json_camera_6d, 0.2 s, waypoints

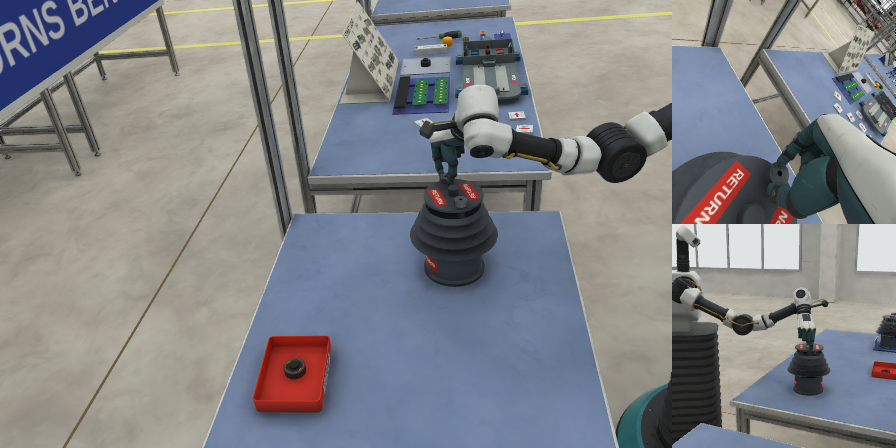R 244 -109 1364, 12 82 56, -36 -49 80, 11, tips 15 28 124, 16 63 126, 7 45 62, -10 42 56, -22 41 51. Base. Camera 923, -12 -82 -56
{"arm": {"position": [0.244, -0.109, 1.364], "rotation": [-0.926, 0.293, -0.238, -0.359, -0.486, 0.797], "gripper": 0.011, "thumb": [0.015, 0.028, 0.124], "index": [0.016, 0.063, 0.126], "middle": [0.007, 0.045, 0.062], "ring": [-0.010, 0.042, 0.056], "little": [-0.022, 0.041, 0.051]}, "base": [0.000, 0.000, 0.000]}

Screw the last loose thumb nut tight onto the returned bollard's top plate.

{"arm": {"position": [0.244, -0.109, 1.363], "rotation": [-0.988, 0.153, -0.016, -0.098, -0.547, 0.832], "gripper": 0.000, "thumb": [0.018, 0.042, 0.120], "index": [0.018, 0.047, 0.121], "middle": [0.007, 0.045, 0.062], "ring": [-0.011, 0.044, 0.055], "little": [-0.021, 0.041, 0.052]}, "base": [0.000, 0.000, 0.000]}
